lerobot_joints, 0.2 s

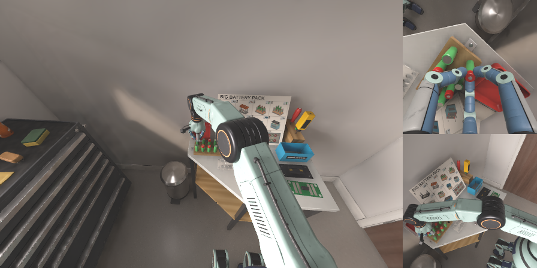R joints -24 53 51 -4 68 15, 593 275 77, 0 0 -100, 98 18 0, 13, tips 0 -14 146, 13 7 146, -13 7 146. Torso joints 253. Base. Camera 55 216 681, 69 5 -72, 7 -100 0
{"j1.pos": -24.2, "j2.pos": 53.1, "j3.pos": 50.8, "j4.pos": -3.7, "j5.pos": 67.9, "j6.pos": 15.1, "grip.pos": 9, "thumb_x.pos": 0.0, "thumb_y.pos": -13.9, "thumb_z.pos": 145.9, "index_x.pos": 13.1, "index_y.pos": 7.2, "index_z.pos": 146.2, "middle_x.pos": -13.0, "middle_y.pos": 7.3, "middle_z.pos": 146.4, "t1.pos": 252.6, "forward.pos": 0.0, "left.pos": 0.0, "turn_left.pos": 0.0}

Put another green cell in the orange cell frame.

{"j1.pos": -24.2, "j2.pos": 49.7, "j3.pos": 51.2, "j4.pos": -3.6, "j5.pos": 70.9, "j6.pos": 14.9, "grip.pos": 0, "thumb_x.pos": 0.0, "thumb_y.pos": -5.9, "thumb_z.pos": 142.4, "index_x.pos": 1.8, "index_y.pos": 1.7, "index_z.pos": 140.0, "middle_x.pos": -1.6, "middle_y.pos": 0.9, "middle_z.pos": 140.1, "t1.pos": 252.7, "forward.pos": 0.1, "left.pos": 0.0, "turn_left.pos": 0.0}
